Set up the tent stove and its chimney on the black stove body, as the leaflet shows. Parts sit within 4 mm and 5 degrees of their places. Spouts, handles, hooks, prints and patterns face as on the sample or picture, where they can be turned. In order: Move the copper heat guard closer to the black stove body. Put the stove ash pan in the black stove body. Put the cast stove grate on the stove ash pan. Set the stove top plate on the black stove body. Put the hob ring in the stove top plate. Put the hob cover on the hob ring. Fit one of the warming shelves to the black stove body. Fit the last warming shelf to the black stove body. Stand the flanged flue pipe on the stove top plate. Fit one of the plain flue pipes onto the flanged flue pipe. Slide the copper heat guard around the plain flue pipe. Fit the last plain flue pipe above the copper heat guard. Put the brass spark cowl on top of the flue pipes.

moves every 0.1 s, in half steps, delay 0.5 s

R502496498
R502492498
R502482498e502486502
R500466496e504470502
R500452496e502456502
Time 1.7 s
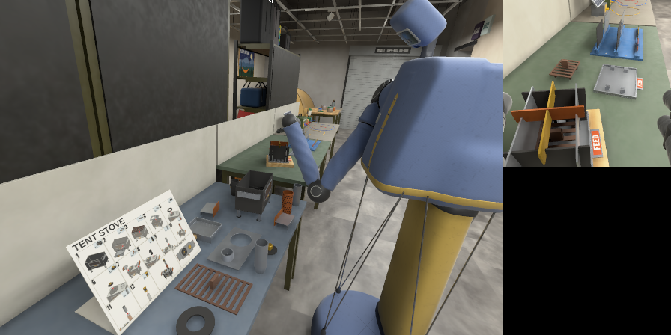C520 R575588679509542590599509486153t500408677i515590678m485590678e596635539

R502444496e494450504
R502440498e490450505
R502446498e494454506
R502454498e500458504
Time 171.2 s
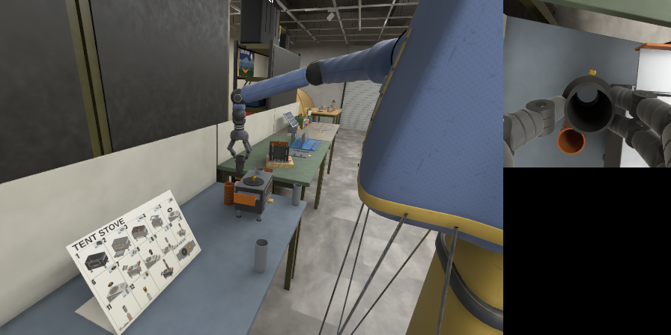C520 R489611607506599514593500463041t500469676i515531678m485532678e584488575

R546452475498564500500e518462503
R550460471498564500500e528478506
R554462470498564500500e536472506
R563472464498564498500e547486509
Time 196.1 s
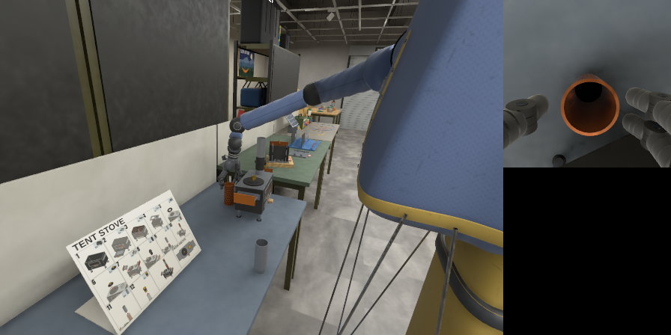C520 R475651581488599511572501570080t500448676i515550678m485551678e582514571

Rt500504500i500496500m500496500
Rt500505500i500495500m500495500
Rt500505500i500495500
Rt500505500i500495500m500495500
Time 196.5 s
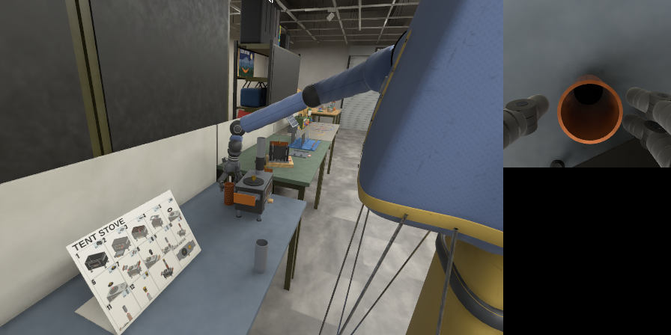C520 R474652581488599511572501570080t500448676i515550678m485551678e581515570

Rt500505500i500495500m500495500
Rt500505500i500495500m500495500
Rt500505500i500495500m500495500
Rt500505500i500495500m500495500
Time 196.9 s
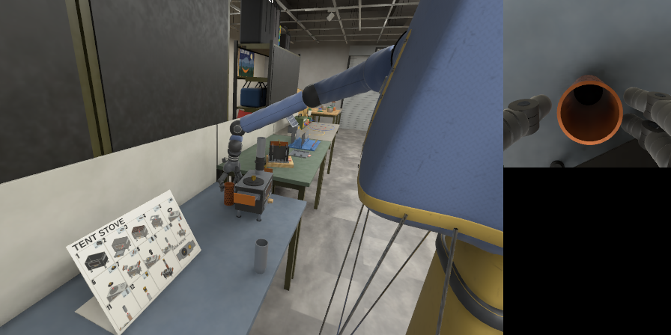C520 R474653581488599511572501570072t500452676i515546678m485547678e581515570

Rt500505500i500495500m500495500
Rt500505500i500495500m500495500
Rt500505500i500499500m500494500
Rt500499500m500494500
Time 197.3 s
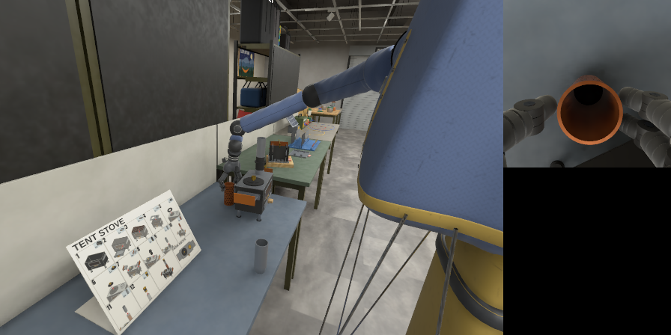C520 R474653581488599512572501570061t500458677i515541678m485541678e581515570

Rt500510498i500492498m500493498
Rt500520494i500483496m500485496
Rt500530490i500478494m500479494
hold
Ri500478495m500478494
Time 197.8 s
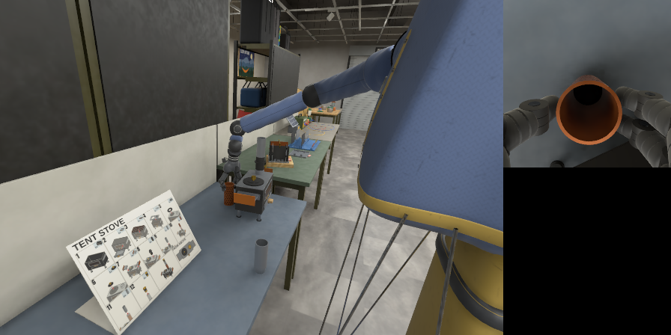C520 R474653581488599512572501570053t500461677i515538678m485536679e581515570

Ri500478494
hold
hold
hold
R502494498
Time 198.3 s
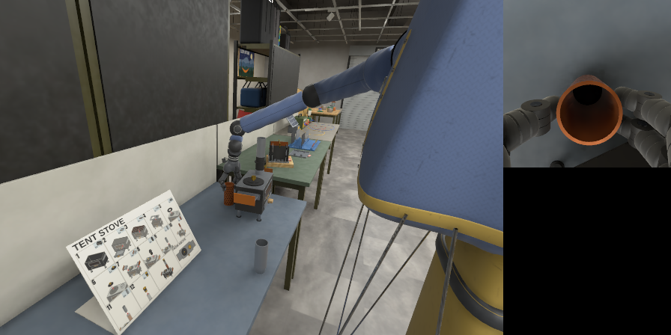C520 R475653581488599511572501570049t500464676i515536678m485535678e581515570

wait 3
R502474496
R502450496
R500416500
R502390500
R504372500
R506366498500500498500
R508364499e513440513
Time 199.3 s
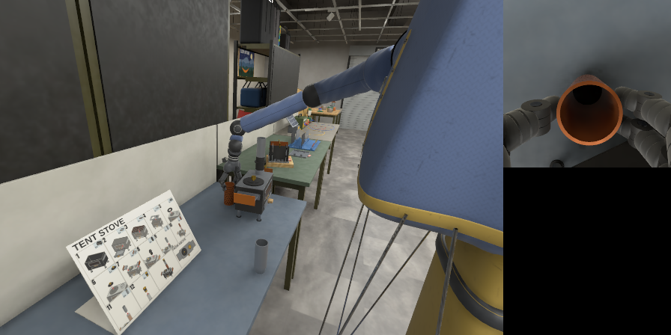C520 R475650581488599512572501570049t500464676i515536678m485535678e583513571

R512364501e513440511
R516366501498500498500e519440511
R518366501
R522368502
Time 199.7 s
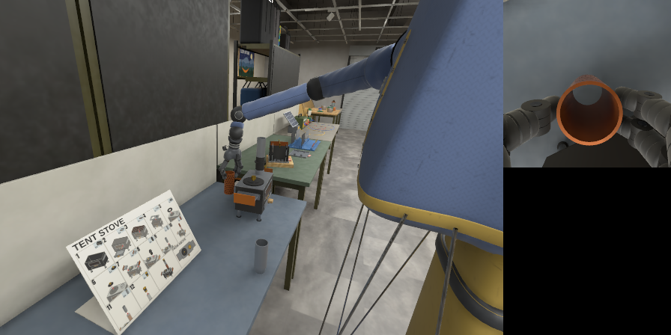C520 R475628581487598512572501570049t500464676i515536678m485535678e589502575

R522364502
R528366502498500496500
R532372502e520444503
R534388502e526432504
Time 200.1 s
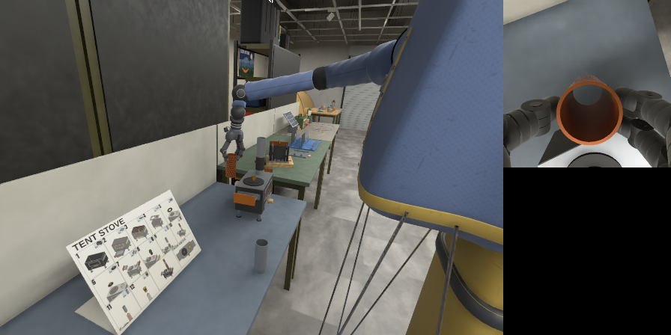C520 R478601582488599512572501570049t500464676i515536678m485535678e595489578

R534402502e524420500
R536412502e526424498
R544414507e534426496
R548414507e542430497
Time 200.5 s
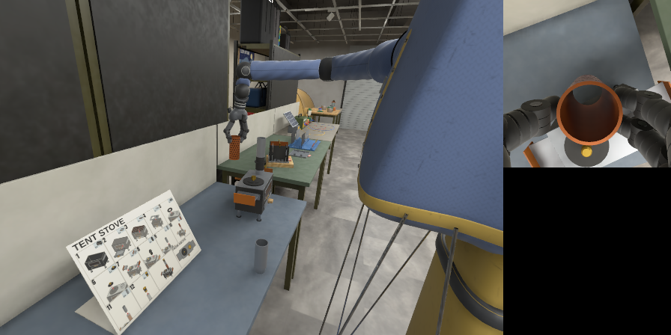C520 R483574583488599511572501570049t500464676i515536678m485535678e601479579

R554428506500500498500e544440495
R564436508e554450496
R576450509e567458495
R583466512e575468495
